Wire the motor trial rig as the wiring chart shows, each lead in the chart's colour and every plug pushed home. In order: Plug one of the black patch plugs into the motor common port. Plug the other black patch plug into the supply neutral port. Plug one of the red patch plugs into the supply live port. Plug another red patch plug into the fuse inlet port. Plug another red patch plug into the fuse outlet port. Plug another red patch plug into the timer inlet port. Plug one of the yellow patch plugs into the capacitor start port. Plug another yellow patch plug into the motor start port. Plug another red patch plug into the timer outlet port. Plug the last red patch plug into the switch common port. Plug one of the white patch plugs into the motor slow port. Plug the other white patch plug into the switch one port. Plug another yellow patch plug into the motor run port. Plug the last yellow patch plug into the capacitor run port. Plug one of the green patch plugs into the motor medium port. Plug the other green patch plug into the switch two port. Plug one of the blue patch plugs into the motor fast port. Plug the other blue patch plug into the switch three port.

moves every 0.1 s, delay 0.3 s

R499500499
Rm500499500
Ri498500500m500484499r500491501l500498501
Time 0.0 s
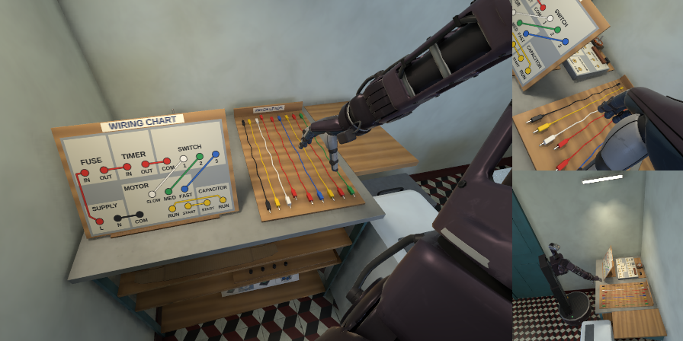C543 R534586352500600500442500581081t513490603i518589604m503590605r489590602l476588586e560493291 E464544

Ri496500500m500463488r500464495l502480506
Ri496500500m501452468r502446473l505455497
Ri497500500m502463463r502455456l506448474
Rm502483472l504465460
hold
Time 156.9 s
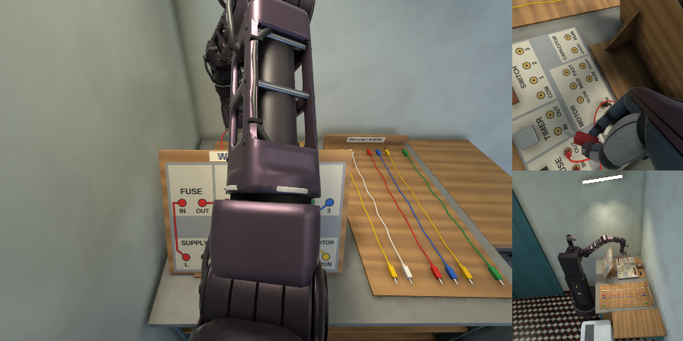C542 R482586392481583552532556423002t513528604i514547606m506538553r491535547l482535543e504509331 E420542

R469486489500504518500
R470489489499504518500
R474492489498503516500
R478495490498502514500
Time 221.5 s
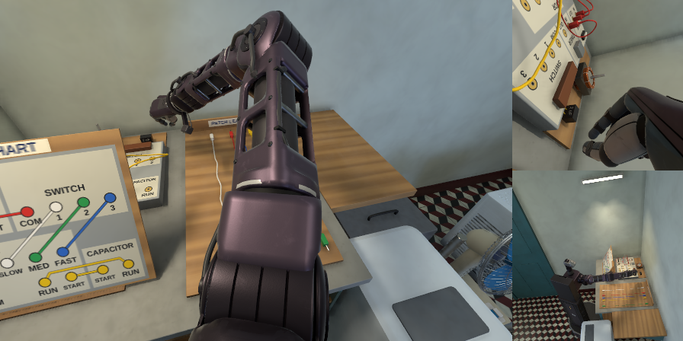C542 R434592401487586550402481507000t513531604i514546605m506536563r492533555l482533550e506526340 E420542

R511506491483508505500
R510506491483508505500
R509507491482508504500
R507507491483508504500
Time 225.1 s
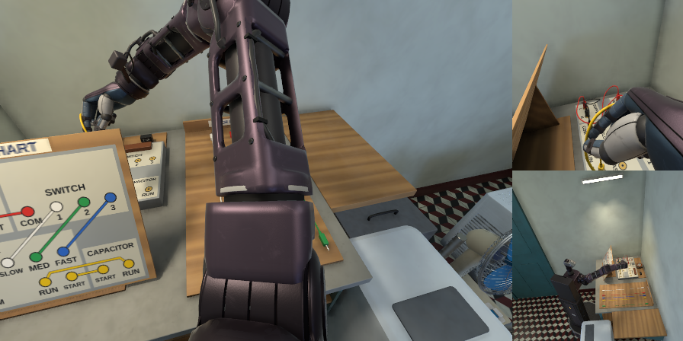C542 R414566344478571433405500531000t513532604i514546605m505536563r492534556l482533550e494509331 E420542

R496506487
R498501495499499501500
hold
R500500499500500500500
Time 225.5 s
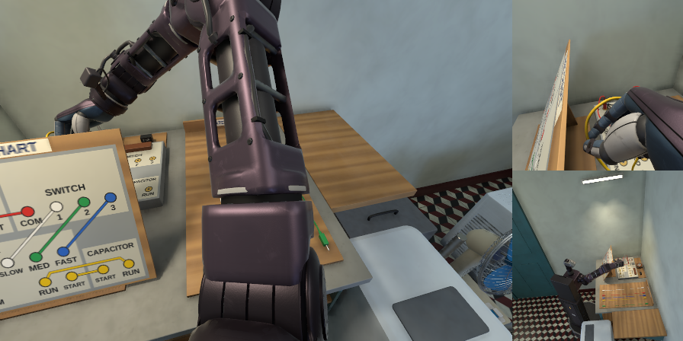C542 R410569334483571432403500525000t513532604i514546605m505536563r492534556l482533550e492509330 E420542

hold
hold
hold
R499502495499496500500
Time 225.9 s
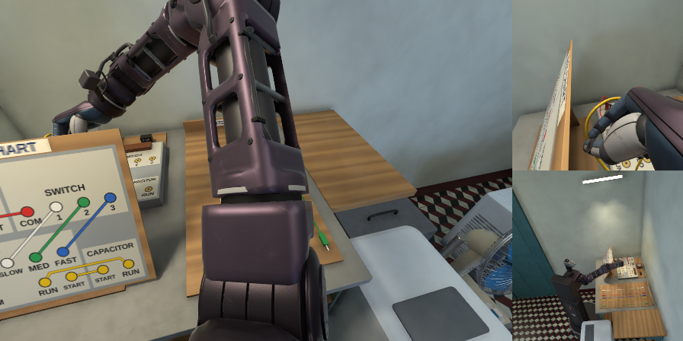C542 R410569334482571432403500525000t513532604i514546605m505536563r492534556l482533550e492509330 E420542

R497506491498491501500
R494511488498488501500
R493516487498486500500
R493521488498486500500
R494524490498487500500
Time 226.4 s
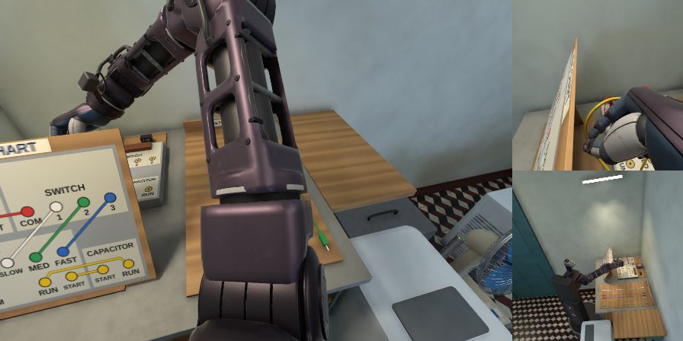C542 R409571332487570429402500517000t513532604i514546605m505536563r492534556l482533550e489512332 E420542

R496522493498490500500
R497516497498492500500
R498500508
R499484519501499501500
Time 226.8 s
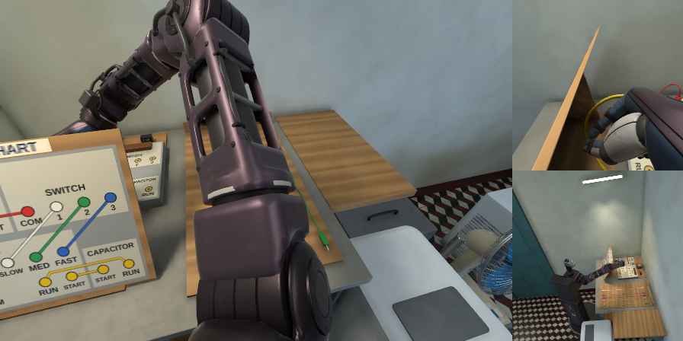C542 R407579327502568426400500498000t513532604i514547605m505536563r492534556l482533550e480520334 E420542

R501472528504503501500
R504468531508506500500
R510467531510508500500
R515469529510507500500
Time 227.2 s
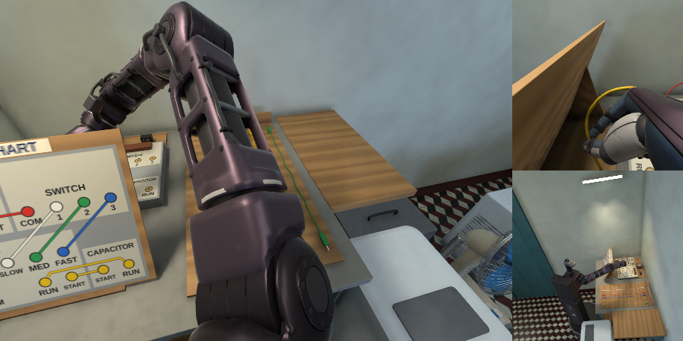C542 R406578332505567426400500494000t513532604i514547605m505536563r492534556l482533550e478522334 E420542

R520474525509507500500
R520479520508506499500
R514487512
R506495504502501500500
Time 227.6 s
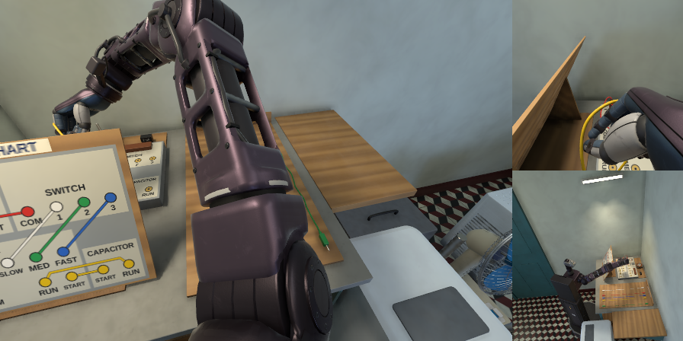C542 R410566346498576435400500504000t513532604i514547605m505536563r492534556l482533550e484515333 E420542

hold
hold
R500499498
hold
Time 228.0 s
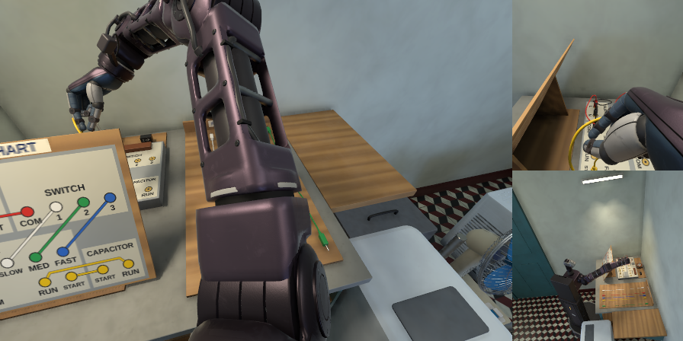C542 R415561350495580440400500508000t513532604i514547605m505536563r492534556l482533550e487513332 E420542

hold
R499499498
hold
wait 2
R514503497t500493500i499506500
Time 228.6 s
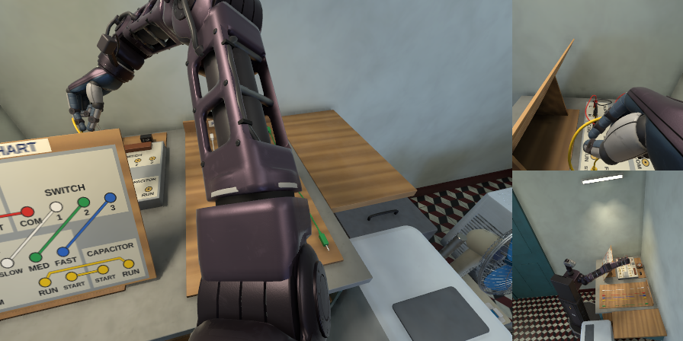C542 R414561350495580440400500508000t513532604i514547605m505536563r492534556l482533550e487513332 E420542

R529507495501499500500t500490500i499510500e524493499
R542513491502498500500t500491500i499509500
R547518487
R549523484501498500500
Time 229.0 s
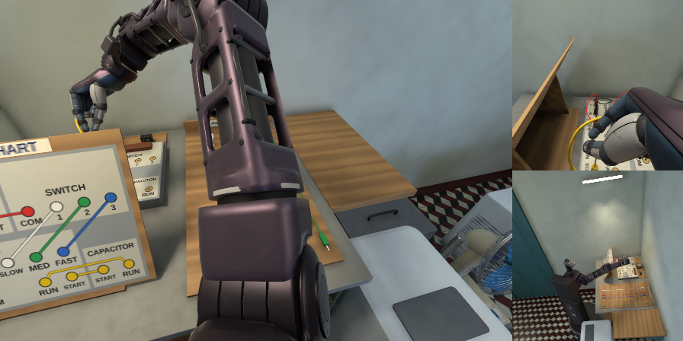C542 R420563349495580440400500508003t513528604i513550605m505536563r492534556l482533550e492511332 E420542

R549526483501498500500
R549527483501497499500
R549527482502497499500
R548527482501497499500
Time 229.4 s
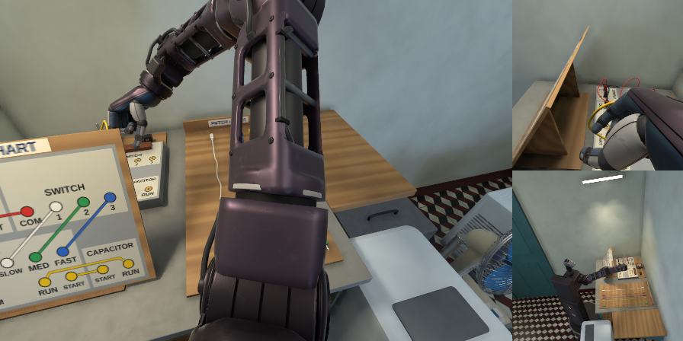C542 R439571344495581442400499506011t513523604i513556605m505536563r492534556l482533550e508509330 E420542

R547528481501496499500
R547529481500494498500
R546529482498493498500
R547529484496492498500
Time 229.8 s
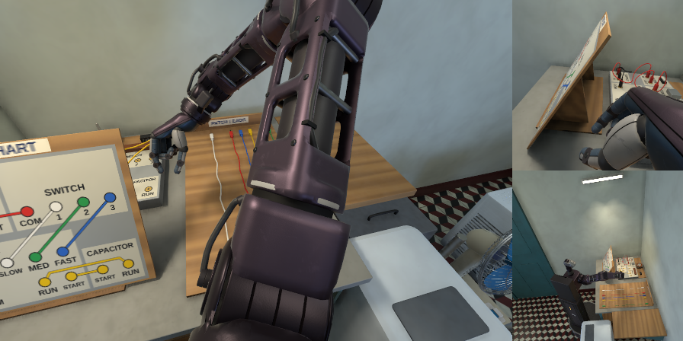C542 R458583337498582443400499502011t513522604i513556605m505536563r492534556l482533550e521509327 E420542

R548529486495490498500
R548528487494490499500
R547526488494492499500
R542523490494493498500
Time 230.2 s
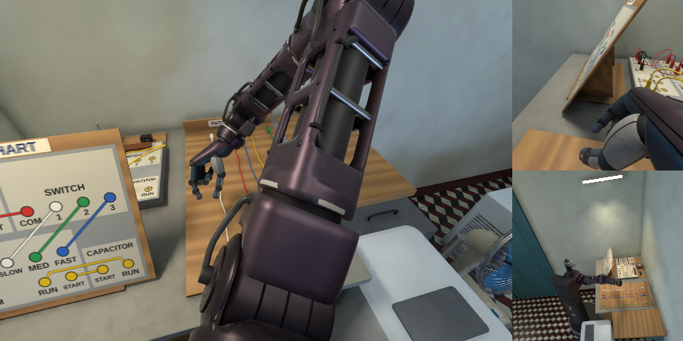C542 R478595330505579439400500492011t513522604i513556605m505536563r492534556l482533550e528513327 E420542

R536521491495494498500
R528519493496495499500
R521516493497496499500
R512509495498498499500
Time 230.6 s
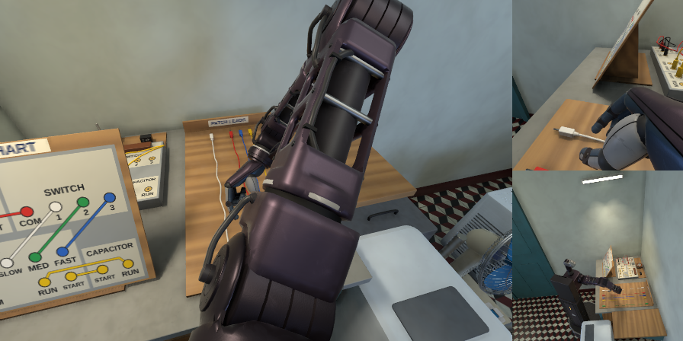C542 R495604326512574434402500482011t513522604i513556605m505536563r492534556l482533550e530518330 E420542

R504503497
hold
hold
R499500500
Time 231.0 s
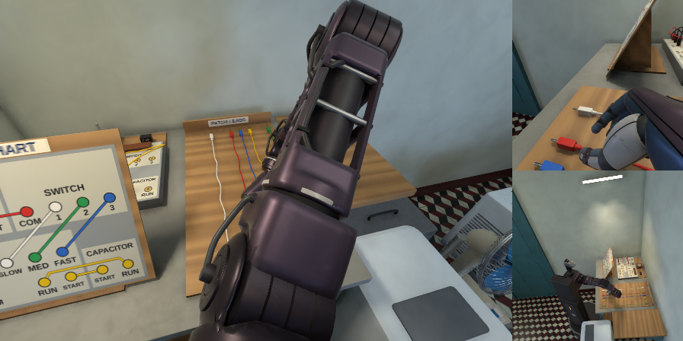C542 R501608324514572432402500479011t513522604i513556605m505536563r492534556l482533550e530521331 E420542

hold
hold
hold
R500504488
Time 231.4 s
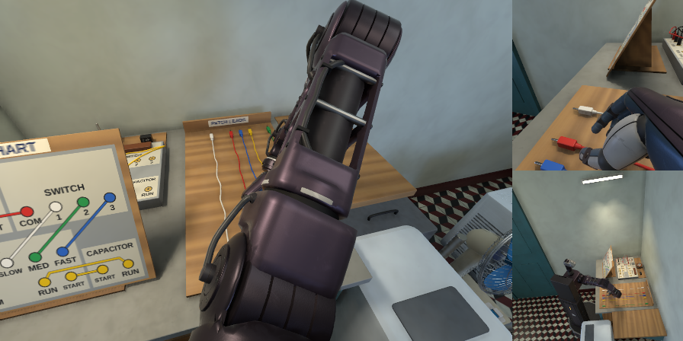C542 R501608324514572432402500479011t513522604i513556605m505536563r492534556l482533550e530521332 E420542

R500509478500499500500
R500513476
R499513482501499500500
R499512489
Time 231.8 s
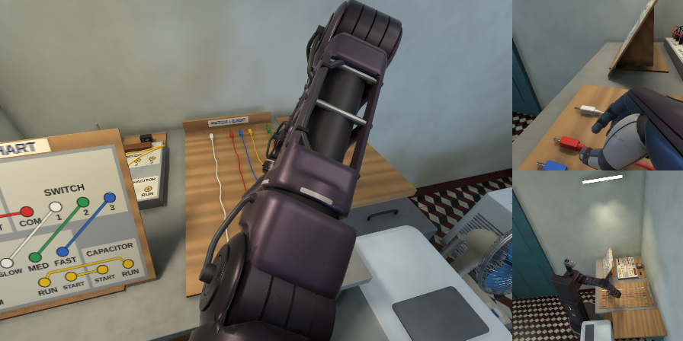C542 R501610320515572432402500479011t513522604i513556605m505536563r492534556l482533550e530521331 E420542

R500510494
R500506497e503507502
R499503499
hold
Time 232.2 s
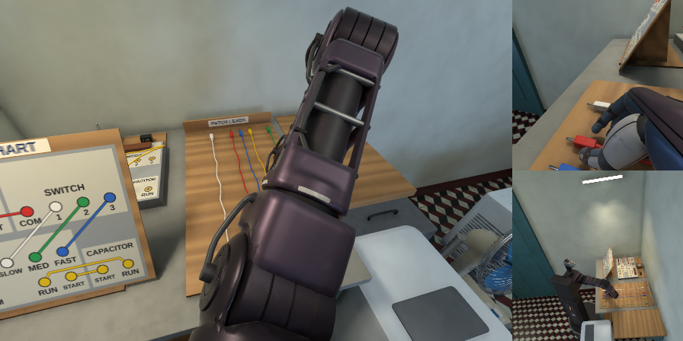C542 R502615315515572432402500478011t513522604i513556605m505536563r492534556l482533550e530524333 E420542

hold
Rt500505500i500495500
hold
Rt500505500
Rt500504500i501495500
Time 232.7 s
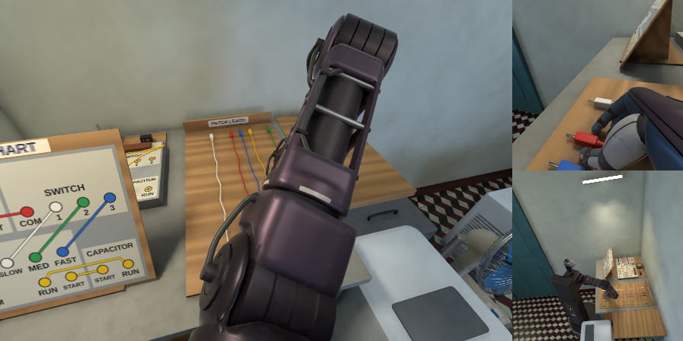C542 R502616315515572432402500478011t513522604i513556605m505536563r492534556l482533550e531525333 E420542

Rt500504500i501495500
Rt500504500
Rt500504498i500495498m500500499r500500499
Rt501510496i501490496m501500498r500500498l500500498
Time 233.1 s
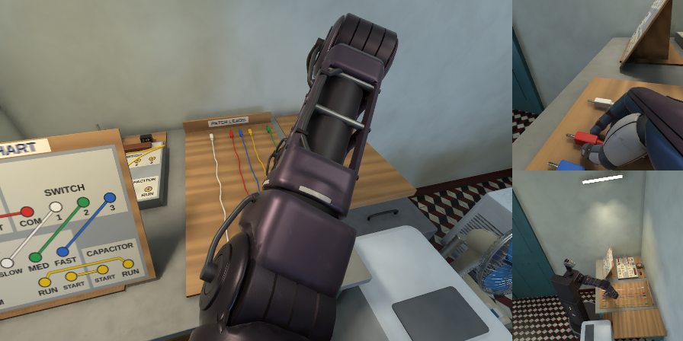C542 R502616315515572432402500478003t513528605i513550606m505536563r492534556l482533550e531525333 E420542

Rt501515494i502486494m501500497r500500497l501500498
Rt502515495
Rm500500497r500500498l501501498
Rm500500497r500500498
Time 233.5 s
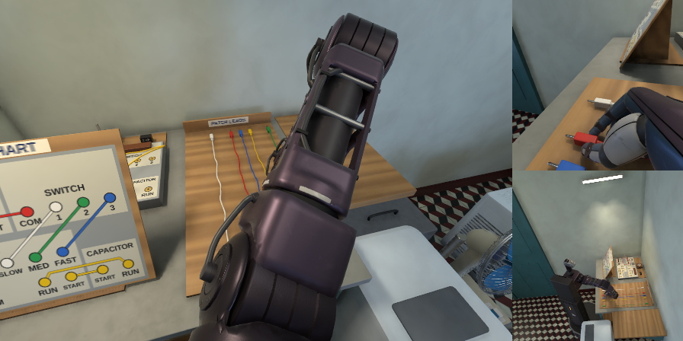C542 R502616315515572432402500478001t513528604i513549605m505536561r492534555l482533549e531525333 E420542

Rr500500498l500500498
hold
Rm500500497r500500498l500500498
hold
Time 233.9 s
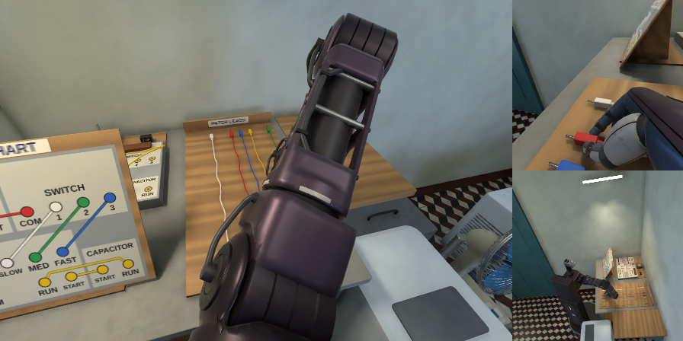C542 R502616315515572432402500478001t513529604i513548605m506536557r492534551l482533546e531525333 E420542

R499501500
Rm500500498r500501498l500501498
hold
hold
R499494500m500501499r499501499l500501499
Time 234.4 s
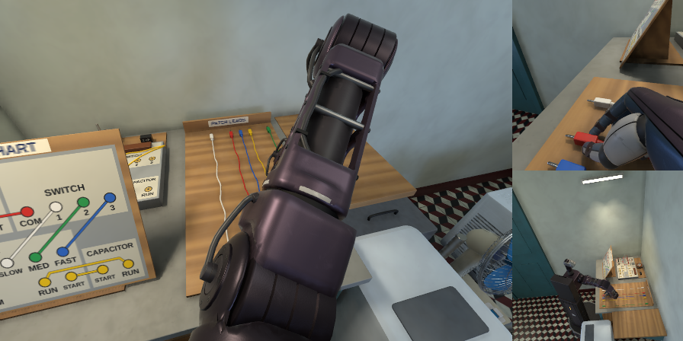C542 R502616315515572432402500478001t513529604i513548605m506537554r492534549l482534544e531525333 E420542

R499488497
R501486485501498504500
R503486471501496508500
R503484462502494512500r500501499
R500480460503492516500
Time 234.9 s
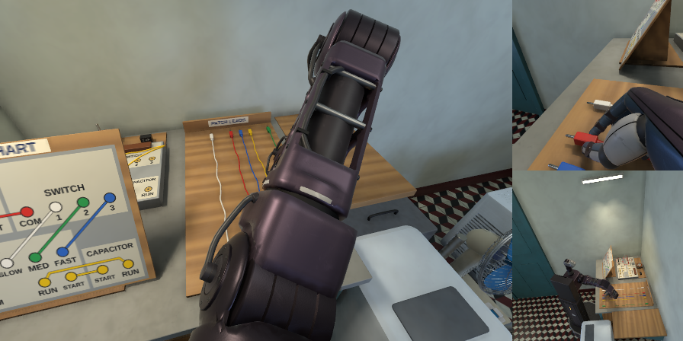C542 R502614314515572433403500478001t513529604i513548605m506537553r491535548l482535543e532522331 E420542

R489475471503492518500
R478471486503493518500e516492483
R469471505504494518500
R465472519505494519500
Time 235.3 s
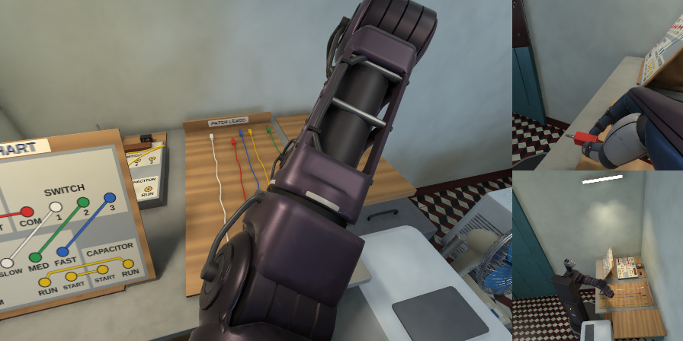C542 R502607300507577437407483469001t513529604i513548605m506538553r491536547l482535543e538516324 E420542

R464475531505495519500
R465478537505497519500
R466480540506498518500
R467480541507499518500
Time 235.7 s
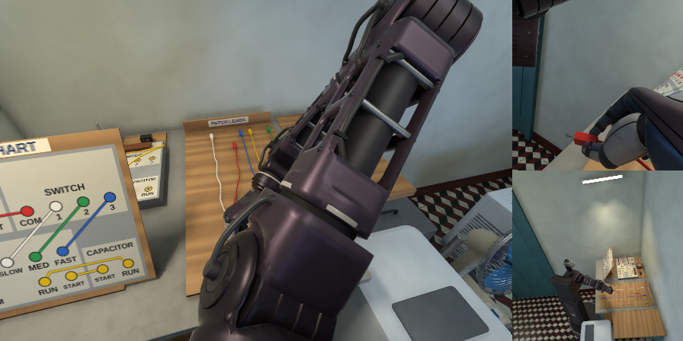C542 R489595304492581442417462458001t513529604i513548605m506538553r491536547l482535543e542516321 E420542

R467481542507500517500
R466482542508502516500
R464482541509503515500e492522516
R463483538509504514500
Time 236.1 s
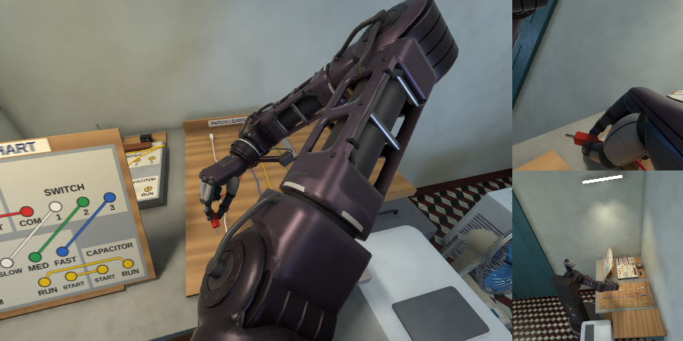C542 R476586321473581448430447452001t513529604i513548605m506538553r491536547l482535543e541523326 E420542

R459485535510505513500
R456487533511505512500
R453489532512506510500
R453490530512507509500
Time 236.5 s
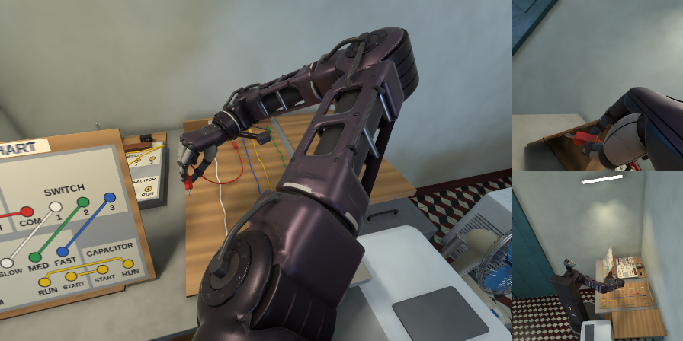C542 R461579337455580459440439447001t513529604i513548605m506538553r491536547l482535543e537531332 E420542

R452490529513508507500
R452490528514509506500
R451491528515509505500
R450492527515509504500
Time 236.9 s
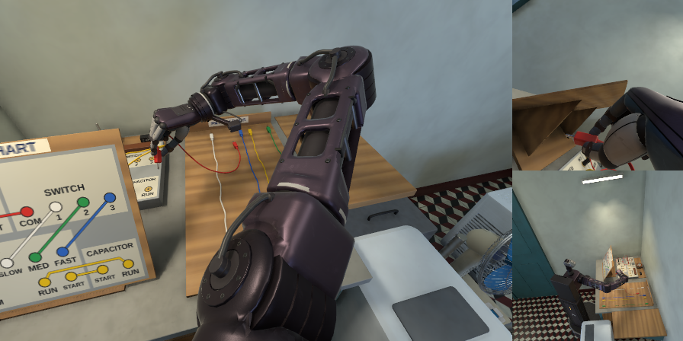C542 R442575351442578476445441442001t513529604i513548605m506538553r491536547l482535543e527537339 E420542

R448497525516509502500
R447502521517510500500
R446509517517510499500
R445514515517510499500e450547503
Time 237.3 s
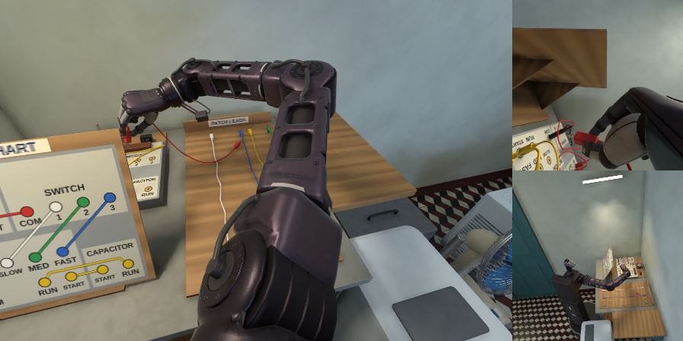C542 R422571363436577498441450437001t513529604i513548605m506538553r491536547l482535543e515546344 E420542

R444518512517510498500
R444519508518509496500
R450527505518508495500
R457534504518507494500
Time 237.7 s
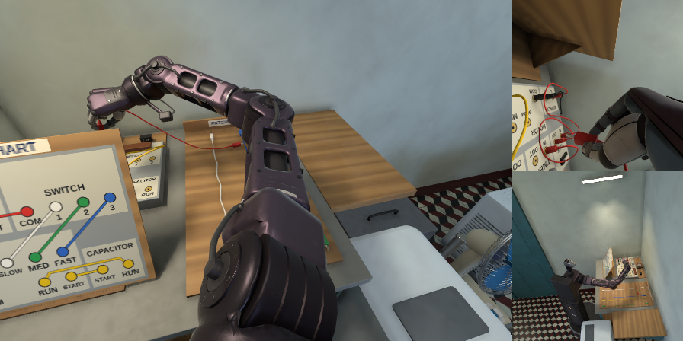C542 R401575371439575524433466435001t513529604i513548605m506538553r491536547l482535543e496562345 E420542

R470538502516506495500
R479538499513505495500
R487534498508503497500
R491527498504502498500
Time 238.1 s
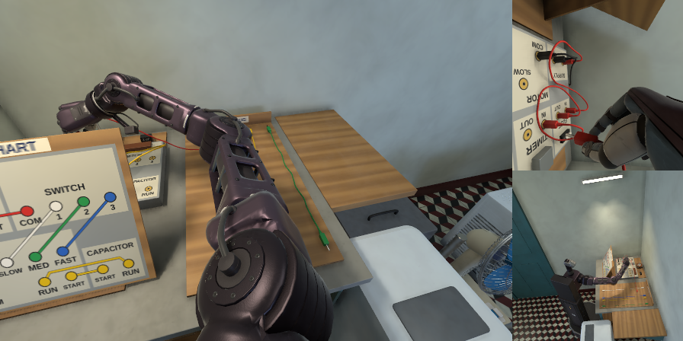C542 R383586375447571547425486436001t513529604i513548605m506538553r491536547l482535543e480568341 E420542

R496516499502501499500
hold
hold
hold
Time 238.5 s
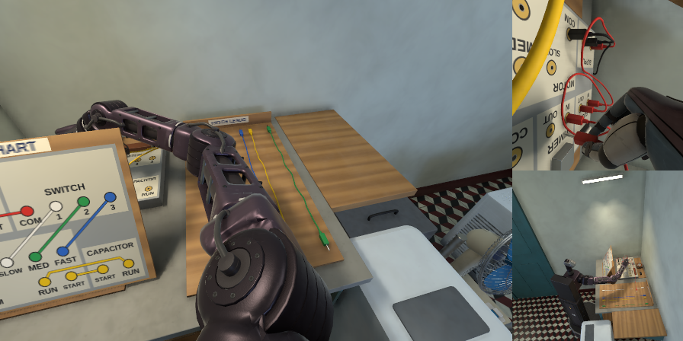C542 R377599375452568555422496438001t513529604i513548605m506538553r491536547l482535543e476572339 E420542

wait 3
R502498498
hold
R501499499
hold
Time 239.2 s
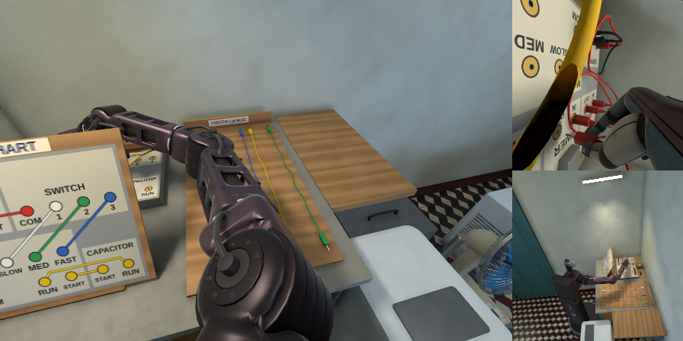C542 R377599375453568556422496438001t513529604i513548605m506538553r491536547l482535543e476572339 E420542

hold
R500503499
R500507499
R500507498
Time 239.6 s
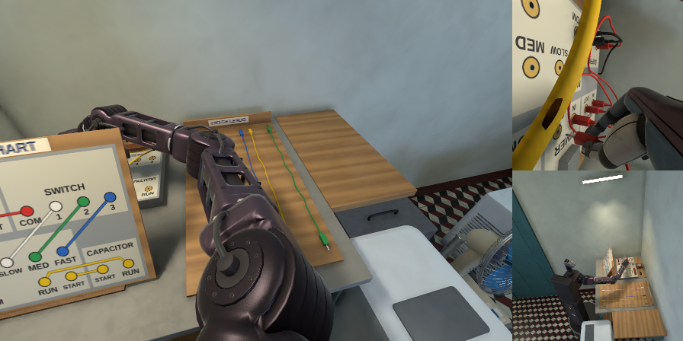C542 R378599375453568556422496438001t513529604i513548605m506538553r491536547l482535543e476572339 E420542

R501505498
R501504498
R501504499t500514495i502486495
R500503499
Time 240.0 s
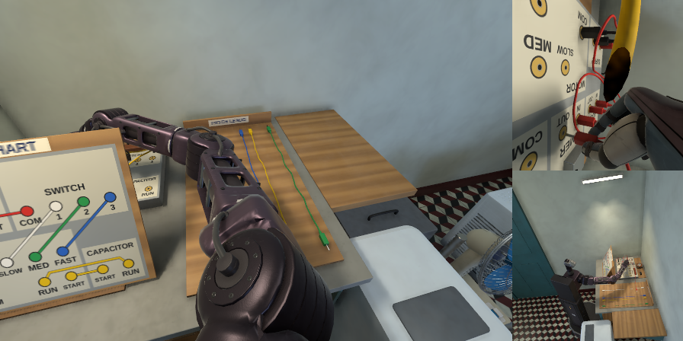C542 R378602375453568556422496438001t513529604i513548605m506538553r491536547l482535543e476573339 E420542

R500503499
hold
hold
hold
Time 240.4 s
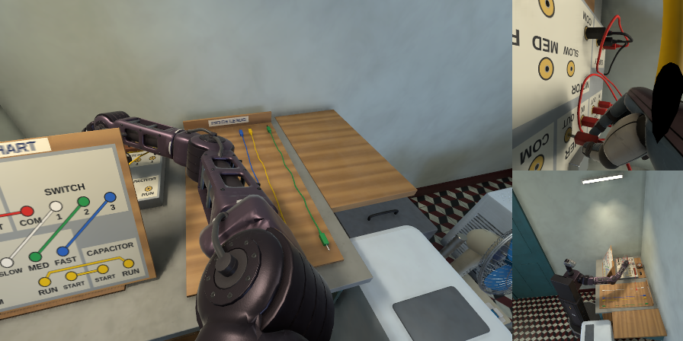C542 R377603375452568556422496438001t512529604i513549605m506538553r491536547l482535543e476574339 E420542

R501503499t503521492i504479490
R501505499t504526488i506474486
R501507500t504527487i506473485
R501508500t504527487i506472485
R501510500
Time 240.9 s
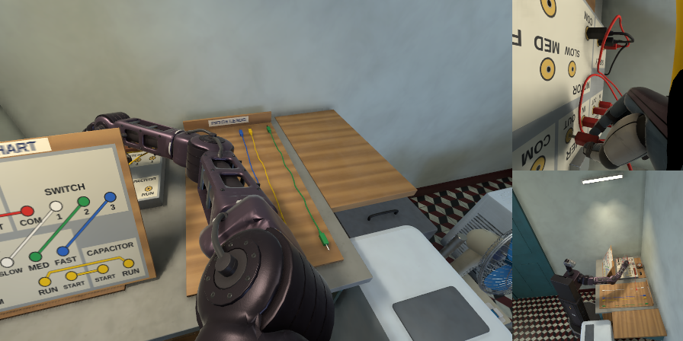C542 R378604375452568556422496438001t512530604i513549605m506538553r491536547l482535543e476574339 E420542

R501511500
R501512501
R501512502
R502510501
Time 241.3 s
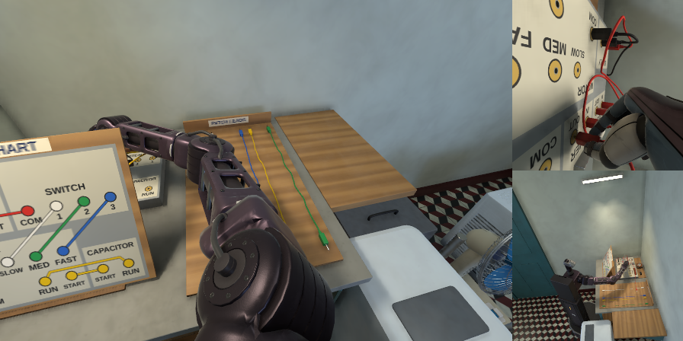C542 R377606375452568556422495438000t511531604i513549605m506538553r491536547l482535543e475576339 E420542

hold
Rt508525488
hold
hold
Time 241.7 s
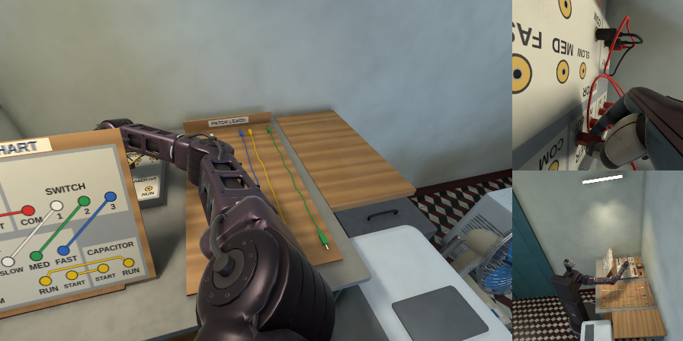C542 R378607376451567556422495438000t509531603i513549606m506538553r491536547l482535543e476576339 E420542

R500504500500500499500t505513495i503484494
R500500499500500500500t499500500i500499500
R500499499t500498500i500502500
R501499498t499496500i499504500
R506495492t501493500i500506499m500500502r500500501l500500501
R511489487t502493501i499506499m500499504r500497503l500498504
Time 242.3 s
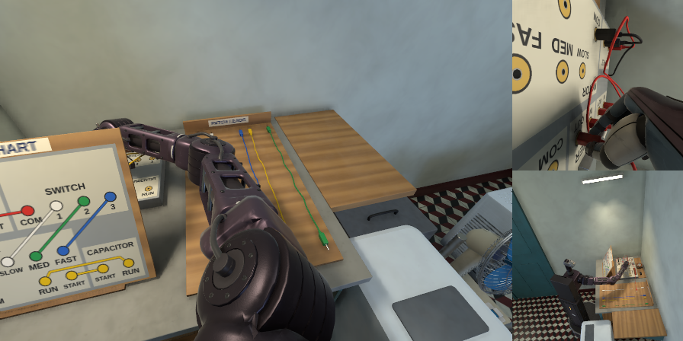C542 R378607375451567555422494438001t509530604i513551606m506538553r491536547l482535543e477576339 E420542

R511478489t503495501i500503500r500498505l500499503
R508467494m499499506r500499503l501498505
R507458498i500499500r500500502
R510455500t501500500m500500504r500500502l501499503
